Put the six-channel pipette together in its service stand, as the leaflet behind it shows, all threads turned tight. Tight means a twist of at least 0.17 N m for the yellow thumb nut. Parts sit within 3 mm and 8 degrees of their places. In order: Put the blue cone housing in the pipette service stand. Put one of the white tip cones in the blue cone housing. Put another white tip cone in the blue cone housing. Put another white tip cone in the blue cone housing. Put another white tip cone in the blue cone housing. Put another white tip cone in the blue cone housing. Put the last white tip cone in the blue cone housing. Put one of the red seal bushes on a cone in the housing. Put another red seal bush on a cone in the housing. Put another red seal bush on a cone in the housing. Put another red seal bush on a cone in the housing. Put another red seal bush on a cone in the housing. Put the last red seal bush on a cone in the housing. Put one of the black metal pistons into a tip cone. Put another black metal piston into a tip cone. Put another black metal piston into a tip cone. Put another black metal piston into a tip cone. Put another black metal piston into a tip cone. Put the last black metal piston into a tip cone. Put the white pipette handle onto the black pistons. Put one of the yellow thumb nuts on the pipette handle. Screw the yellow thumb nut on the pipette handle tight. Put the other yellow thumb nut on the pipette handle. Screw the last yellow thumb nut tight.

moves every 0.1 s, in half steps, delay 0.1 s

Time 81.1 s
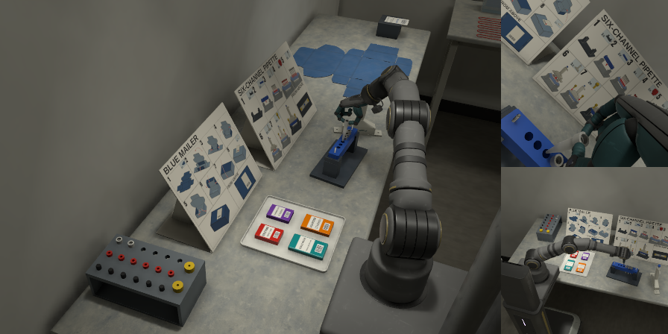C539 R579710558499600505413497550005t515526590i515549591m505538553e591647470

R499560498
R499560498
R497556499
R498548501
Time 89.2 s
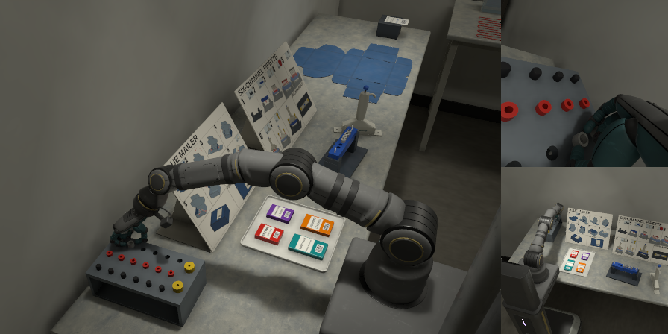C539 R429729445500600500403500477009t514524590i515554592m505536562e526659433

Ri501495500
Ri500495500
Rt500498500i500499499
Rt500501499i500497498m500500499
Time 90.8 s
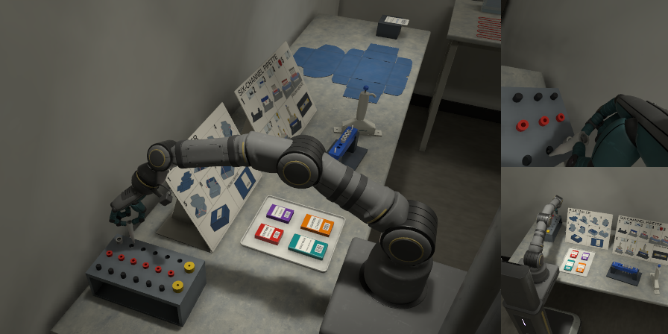C539 R433707446500600500402500480004t515527590i515549592m506537554e532645432

R615438538500514494500
R630452543502516493500
R637464544501516491500
R637472546501516491500
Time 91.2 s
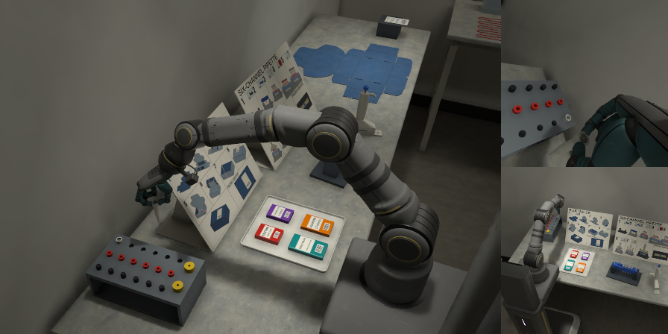C539 R452698453503600501401503488004t515527590i515549592m505538553e546628431

R637478551500516489500
R636482555498516490500
R634486560498516490500
R631490568498516490500
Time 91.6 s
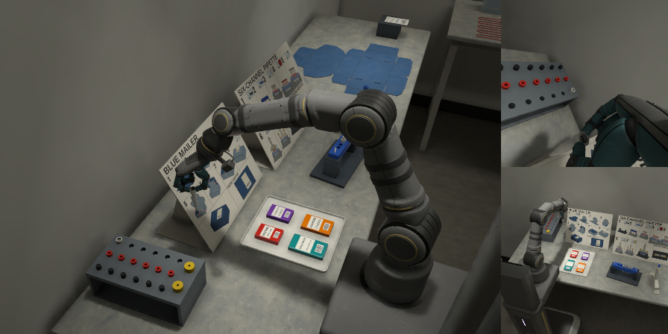C539 R474695462507600500400507497004t515527590i515549592m505538553e560619429

R627494576499516492500
R623498582499516492500
R619500588500518494500
R616502591500518494500
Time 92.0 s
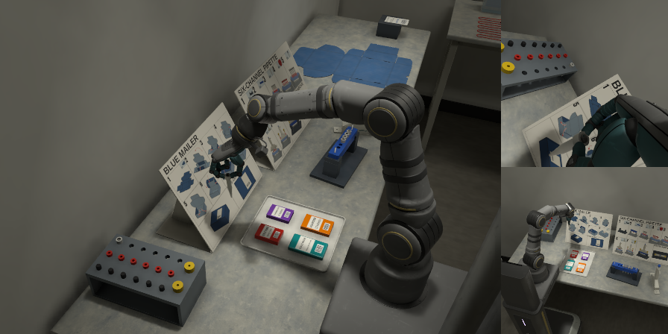C539 R494694475511599499401511506004t515527590i515549592m505538553e569616427

R615502593500518496500
R613504596499516498500
R613504596500516500500
R610506599501516502500
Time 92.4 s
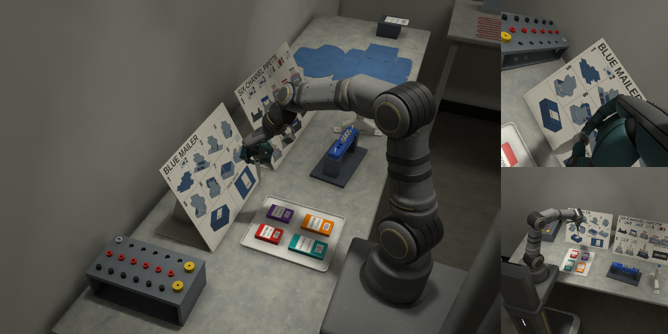C539 R513695490512599498402512516004t515527590i515549592m505538553e573616429

R609506600501518504500
R609508600501518504500
R607510603502518506500
R607512603502516506500
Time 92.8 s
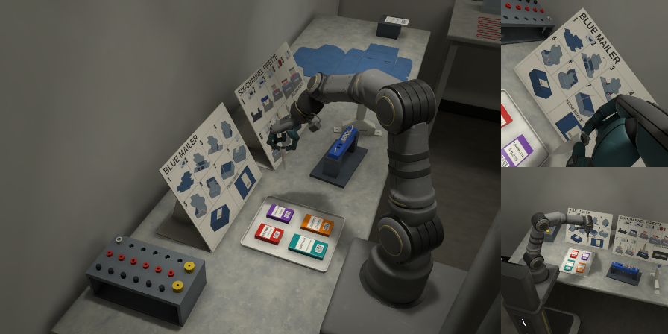C539 R530696506510600497404510525004t515527590i515549592m505538553e574617435

R605512603503516507500e503526559
R604512604504516509500
R604514604505516509500
R604516604505518509500
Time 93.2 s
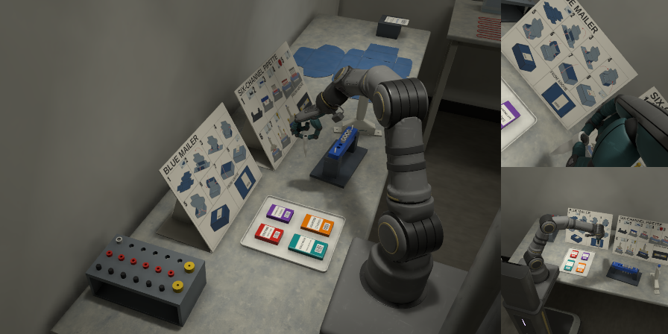C539 R547698523504600498406505534004t515527590i515549592m505538553e575622446

R604518604505518509500
R604520604505518509500
R602522600505516509500
R597526594505516507500
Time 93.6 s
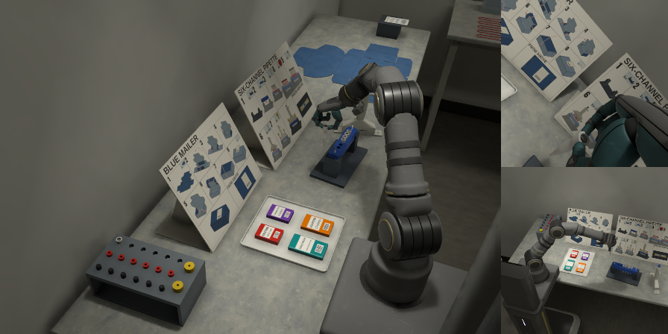C539 R563701541499600500410499543004t515527590i515549592m505538553e580631458

R586534581504514505500
R569542564503512503500
R547540544
R526526524
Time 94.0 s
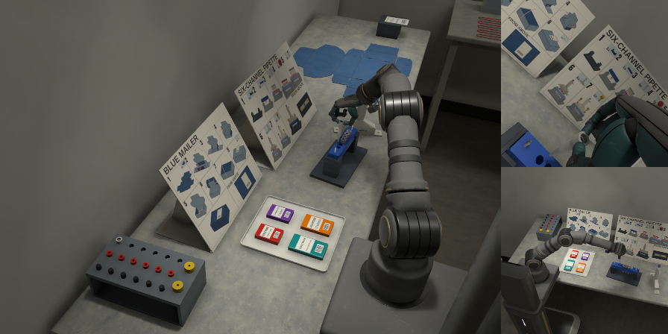C539 R576707552497600501413497549004t515527590i515549592m505538553e586642467

hold
hold
R498500501500502500500
hold
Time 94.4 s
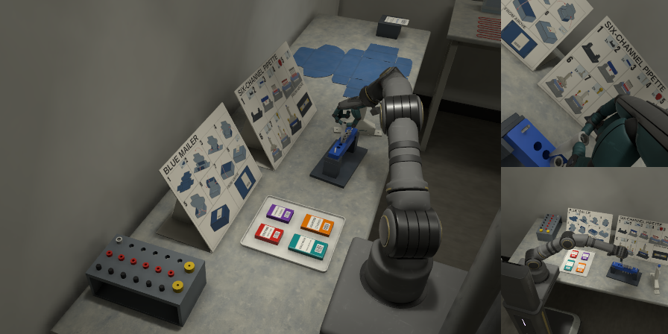C539 R577709554497600502413496550004t515527590i515549592m505538553e587644468

hold
R497508499497500499500
R497520499494500500500
R497538499
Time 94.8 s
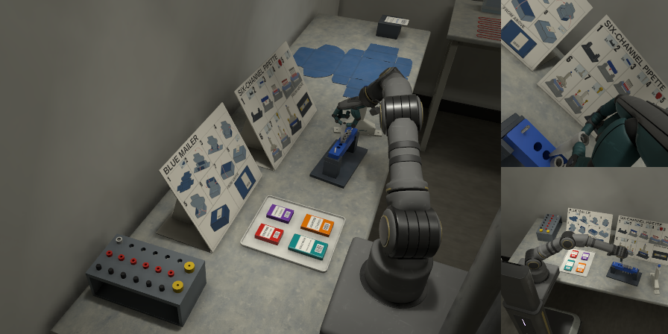C539 R577710554497600500413497550004t515527590i515549592m505538553e587645469

R498552501
R498560501
R499562498
R499556498
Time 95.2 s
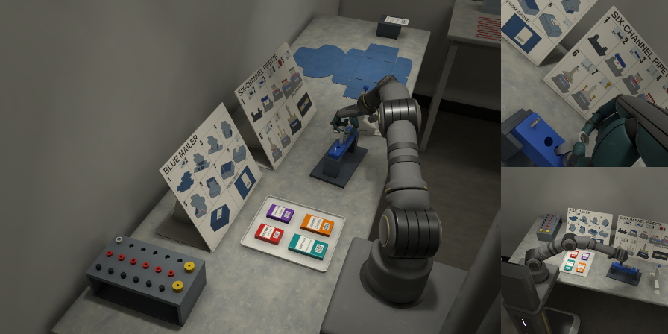C539 R577719554497600499414498550004t515527590i515549592m505538553e587649471

R499548498
R498536501
R498526501t500505498i501495498
Rt500502499i500498499
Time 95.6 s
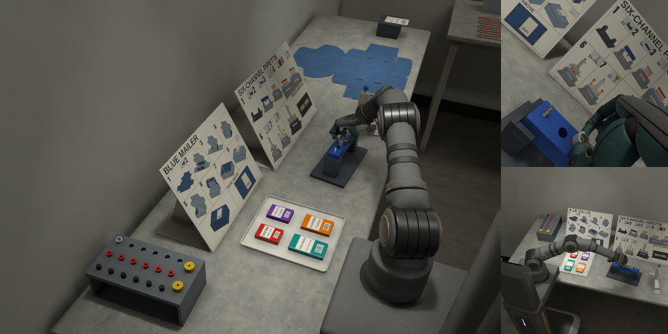C539 R577726554497600499413498550004t515527590i515549592m505538553e588652472

Rt500499500i500501500
R500502500t500498500
Rt500498500i500502500
Rt500497500i500502499
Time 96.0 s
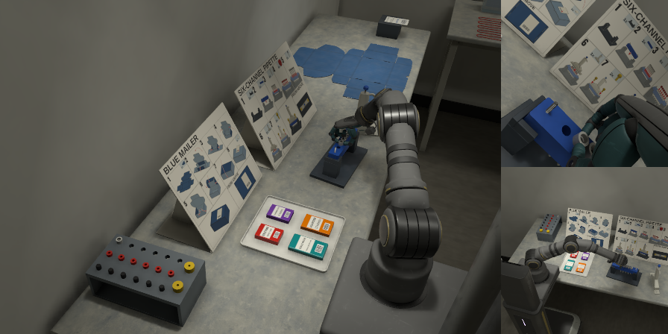C539 R577727554497600499414498550007t514525590i515551592m505538553e588652472

Rt500495500i499506499m500500501
Rt500497500i499505500m500499505
Rt500499500m500500505
Rt500501500m500500505
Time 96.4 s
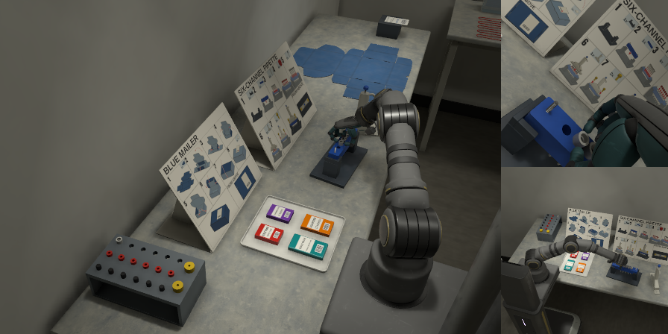C539 R577727554497600499414498550013t514521590i514556592m505537557e588652472

Rm500500505
R497498499
R497500497
hold
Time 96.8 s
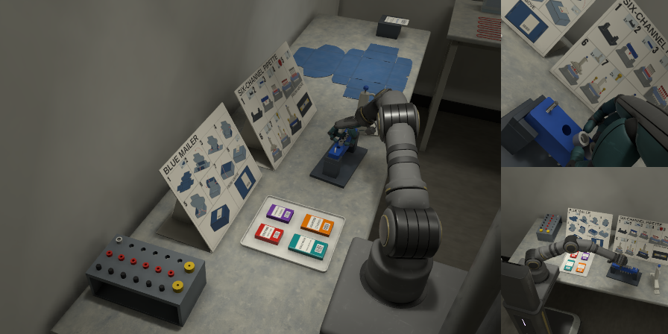C539 R577727554497600499414498550012t514522590i514557592m505537562e588652472

Rm500500501
hold
hold
R497480499
R494462496499500498500
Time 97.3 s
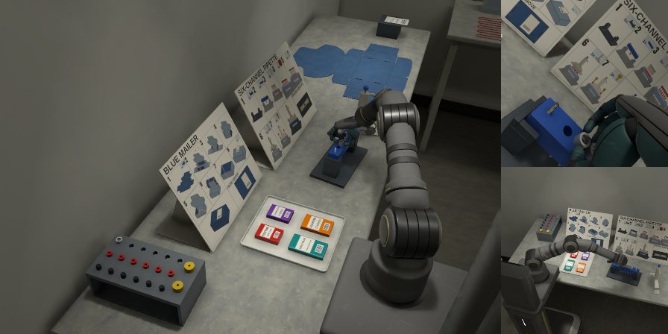C539 R577726553497600499414498550012t514522590i514557592m505537562e588651472

R478442483499498498500
R459434464499498496500
R432436440495498493500
R415446421495496491500
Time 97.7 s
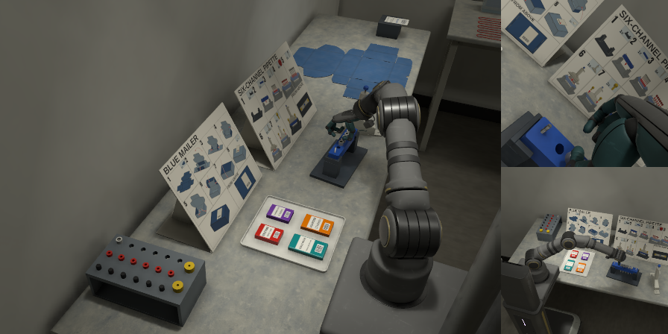C539 R572717549499600498413500550012t514522590i514557592m505537562e584642467

R403456406493496488500
R398464400492496486500
R395470397492496486500
R396474396491496486500
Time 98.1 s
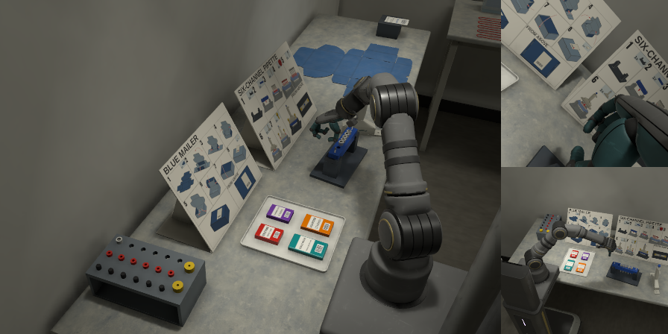C539 R556710533506600495412508548012t514522590i514557592m505537562e576629455

R396478396490496485500
R396480396490496485500
R396480394492496486500
R396482394492496486500
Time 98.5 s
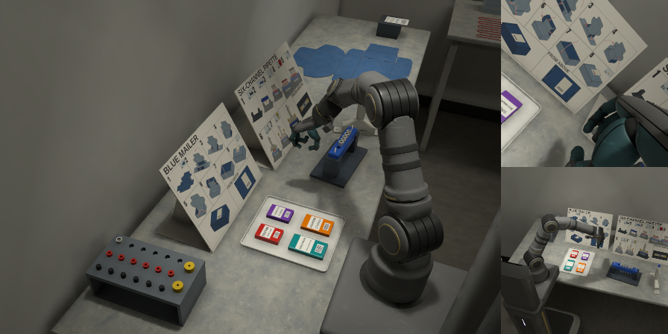C539 R540707516515598491413517545012t514522590i514557592m505537562e571621442

R396482396493496488500
R395484397494496489500
R395486399495496491500
R393488397
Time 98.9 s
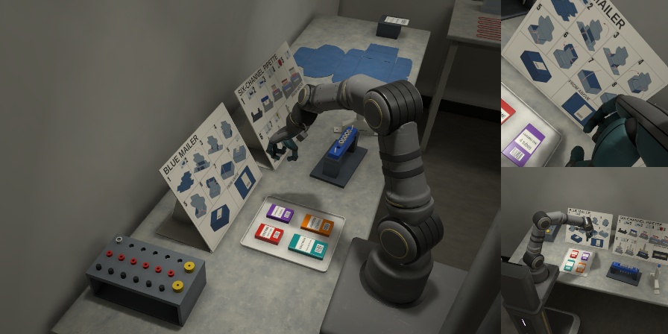C539 R525705501521597488413524543012t514522590i514557592m505537562e569618435

R393488399499496496500
R391488400
R390490403501496502500
R388492403502498506500
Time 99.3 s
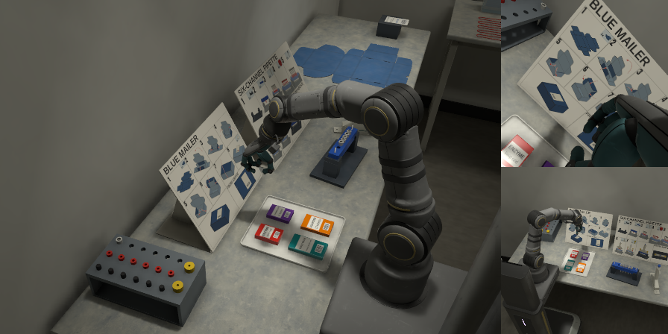C539 R506702482523597488413526541012t514522590i514557592m505537562e566617427

R387494404503498507500
R387496406505498509500
R384496409507496512500
R383498412506496515500e458512473
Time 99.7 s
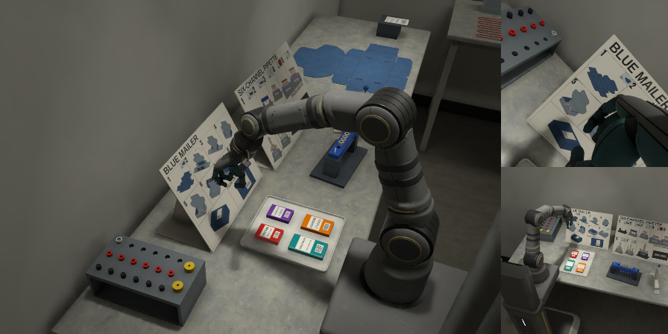C539 R487702467519598491411521540012t514522590i514557592m505537562e562617423

R381500417506496517500
R378504422506496517500
R375510434509496518500
R369520449509496518500
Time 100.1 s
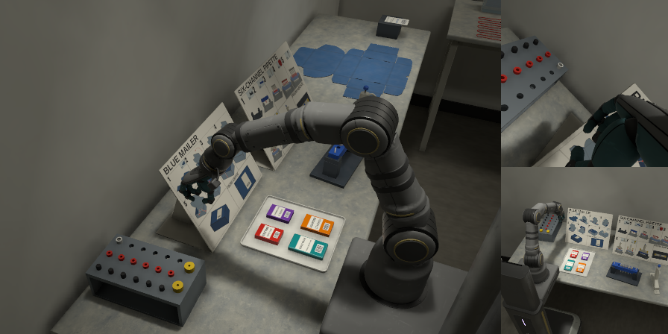C539 R467702454510599495409511539012t514522590i514557592m505537562e553621419

R365528466507498519500
R362538480506498517500
R362546492506498515500
R366554497505496513500
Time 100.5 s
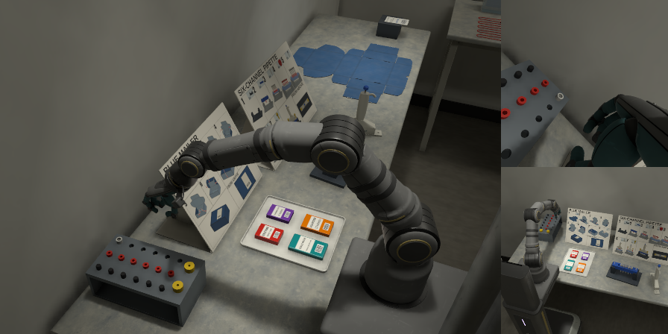C539 R445708449502600499408502538012t514522590i514557592m505537562e538632418

R376562500505498513500
R389568501504498511500
R412572499
R436568501502498506500
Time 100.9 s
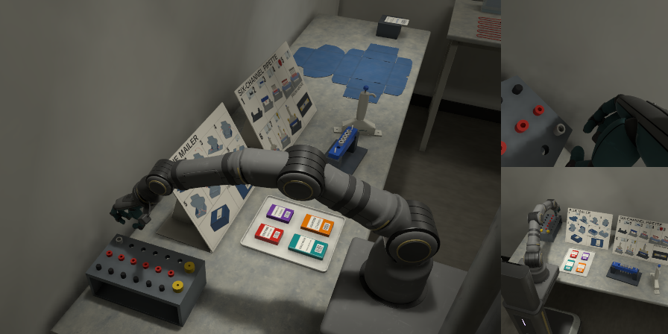C539 R426718448496600501407496537012t514522590i514557592m505537562e526651420

R464550501
hold
hold
hold
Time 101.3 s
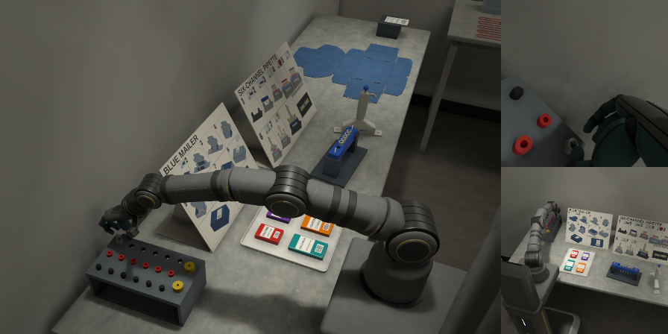C539 R421724448495600502407495536012t514522590i514557592m505537562e522660421

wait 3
R501498504
hold
R501498504
hold
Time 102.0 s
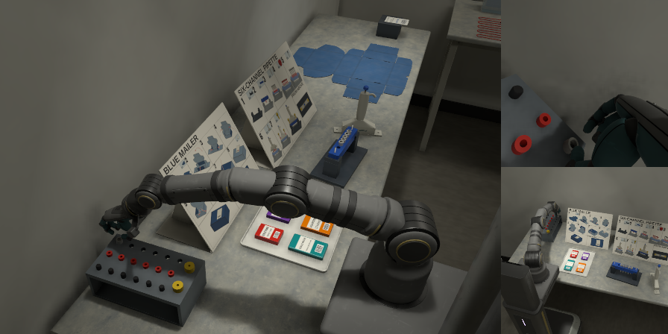C539 R421724448495600502407494536012t514522590i514557592m505537562e522659421

hold
R503502501
R502508499
R502518499
R502524499
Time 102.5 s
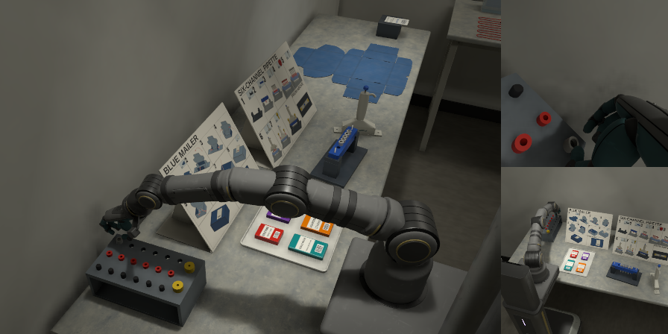C539 R421725448495600502407494536012t514522590i514557592m505537562e522660421

R501524502
R501518502t500503500i500497500
R501510502t501505500i501495500
Ri501495500
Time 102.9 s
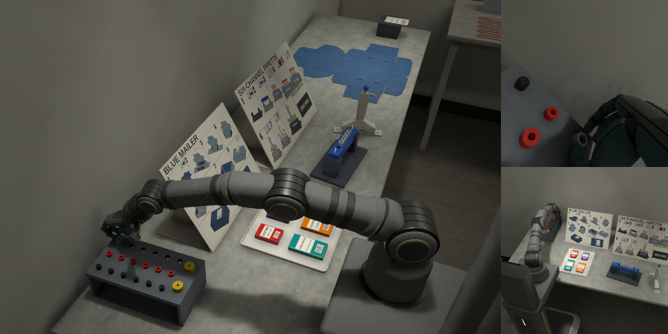C539 R421729448495600502407495536009t515524590i515554592m505537562e522662421

Rt500503500i501495500
Rt499500500i501495500
Rt500498500i500498499
Rt500502498i500497497m500500498
